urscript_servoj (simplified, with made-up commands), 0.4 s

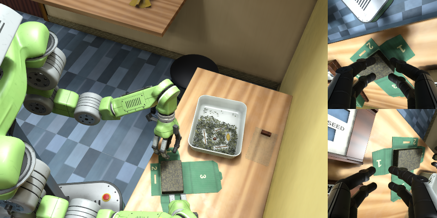R joints 15 -19 82 50 145 158 22, 479 -172 845, 1 51 -86, 1 86 51, 24, tips 18 -20 147, 18 20 147, -18 20 147, -18 -20 146. L joints -10 -20 81 60 136 155 1, 462 46 855, -1 -34 -94, 68 69 -25, 26, tips 18 21 147, 18 -21 147, -18 -21 147, -18 20 147. Torso joints 592. Base. Camera 410 -546 1907, 4 60 -80, 100 -8 0
right: servoj([0.2539, -0.3258, 1.4263, 0.8746, 2.5352, 2.7531, 0.3917])
right: rq_move(206)
right: set_thumb([0.018, -0.020, 0.147])
right: set_index([0.018, 0.020, 0.147])
right: set_middle([-0.018, 0.020, 0.147])
right: set_ring([-0.018, -0.020, 0.146])
left: servoj([-0.1721, -0.3528, 1.4065, 1.0483, 2.3681, 2.7062, 0.0240])
left: rq_move(202)
left: set_thumb([0.018, 0.021, 0.147])
left: set_index([0.018, -0.021, 0.147])
left: set_middle([-0.018, -0.021, 0.147])
left: set_ring([-0.018, 0.020, 0.147])
set_torso([0.592])
set_base([0.000, 0.000, 0.0000])

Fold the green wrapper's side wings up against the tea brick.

right: servoj([0.2863, -0.2907, 1.2996, 0.9201, 2.6614, 2.6961, 0.4236])
right: set_ring([-0.018, -0.020, 0.147])
left: servoj([0.0211, -0.3186, 1.2475, 1.1493, 2.5100, 2.7555, 0.2542])
left: rq_move(205)
left: set_index([0.018, -0.020, 0.147])
left: set_middle([-0.018, -0.020, 0.147])
